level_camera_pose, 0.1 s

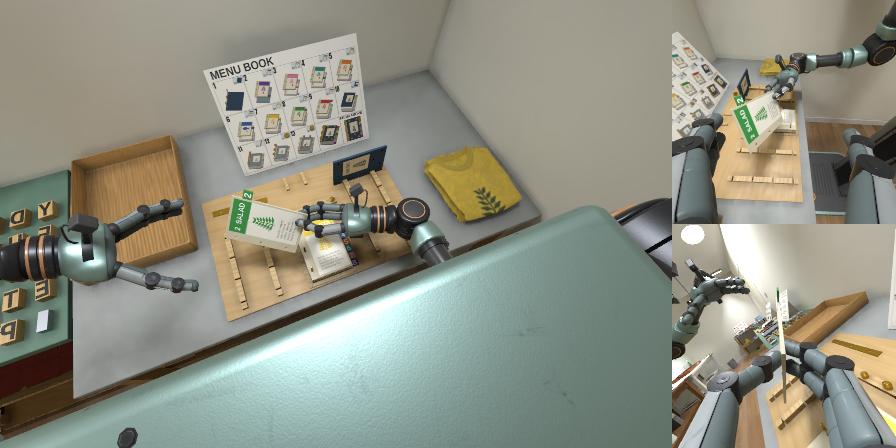R -72 586 298, -100 3 0, 2 49 87, 0, tips 0 -9 144, 12 6 146, -12 6 146. L -256 460 189, 81 50 32, 37 0 -93, 126, tips 0 75 145, 12 -74 147, -12 -74 147. Base. Camera 777, 0 90 44, 100 0 0
R482647324400503500502549587000t500500500i500500500m500500500 L436615297581550532537500407126t500500500i500500500m500500500 B500500500

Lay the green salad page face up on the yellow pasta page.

R487648322402495518510566574000t500525485i500480489m500479488 L436615297580550532537500407126
